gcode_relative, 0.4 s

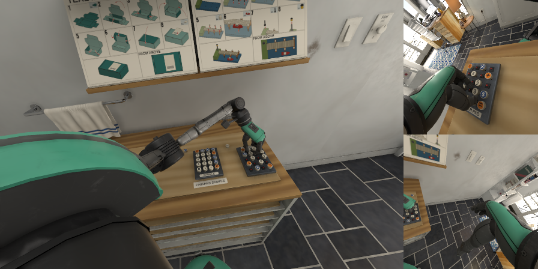R 482 -73 1281, 0 0 -100, 100 0 0, 96, tips 15 -12 123, 21 106 124, 4 106 125, -13 107 122, -28 104 102. L 558 216 804, 0 1 -100, -4 100 1, 11, tips 16 -28 124, 15 -64 126, 7 -44 66, -10 -42 58, -22 -41 53. Base. Head 43 34. Camera 129 60 1283, 51 56 -65, 67 -73 -10

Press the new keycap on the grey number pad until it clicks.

T2 G91 G1 X1.3 Y15.5 Z6.4 A5.0 B0.1 C0.0 S11.7
T2 M100 (thumb) -1.1 -0.8 0.0
T2 M100 (index) 0.0 -1.3 0.0
T2 M100 (middle) 0.1 2.1 4.7
T2 M100 (ring) 0.1 1.7 5.9
T2 M100 (little) -0.6 1.8 5.2
